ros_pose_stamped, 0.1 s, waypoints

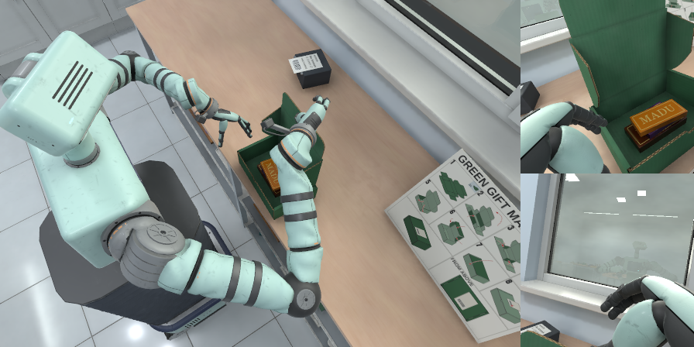R 548 -86 332, 33 68 -65, 91 -5 42, 45, tips 13 11 105, 18 68 105, 3 69 106. L 395 63 133, -14 -47 -87, -99 15 8, 81, tips 13 10 103, 18 -90 104, 3 -90 105. Base. Camera 165 -501 1021, 23 41 -88, 84 -54 -4
right_pose: {position: {x: 0.5475, y: -0.0860, z: 0.3323}, orientation: {x: -0.601, y: -0.681, z: -0.403, w: 0.110}}
right_gripper: {position: 0.0449}
right_thumb: {thumb_x: 0.0125, thumb_y: 0.0109, thumb_z: 0.1047}
right_index: {index_x: 0.0177, index_y: 0.0679, index_z: 0.1054}
right_middle: {middle_x: 0.0033, middle_y: 0.0688, middle_z: 0.1055}
left_pose: {position: {x: 0.3953, y: 0.0628, z: 0.1331}, orientation: {x: 0.639, y: -0.725, z: 0.134, w: 0.218}}
left_gripper: {position: 0.0806}
left_thumb: {thumb_x: 0.0129, thumb_y: 0.0102, thumb_z: 0.1033}
left_index: {index_x: 0.0179, index_y: -0.0895, index_z: 0.1041}
left_middle: {middle_x: 0.0031, middle_y: -0.0898, middle_z: 0.1051}
base: {forward: 0.0000, left: 0.0000, turn_left: 0.000}

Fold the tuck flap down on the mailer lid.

right_pose: {position: {x: 0.5511, y: -0.0843, z: 0.3313}, orientation: {x: -0.602, y: -0.679, z: -0.406, w: 0.106}}
right_gripper: {position: 0.0451}
right_thumb: {thumb_x: 0.0127, thumb_y: 0.0105, thumb_z: 0.1047}
right_index: {index_x: 0.0178, index_y: 0.0678, index_z: 0.1055}
left_pose: {position: {x: 0.4512, y: 0.0750, z: 0.1065}, orientation: {x: 0.655, y: -0.675, z: 0.222, w: 0.257}}
left_thumb: {thumb_x: 0.0130, thumb_y: 0.0115, thumb_z: 0.1027}
left_index: {index_x: 0.0178, index_y: -0.0895, index_z: 0.1042}
base: {forward: -0.0001, left: 0.0000, turn_left: 0.000}
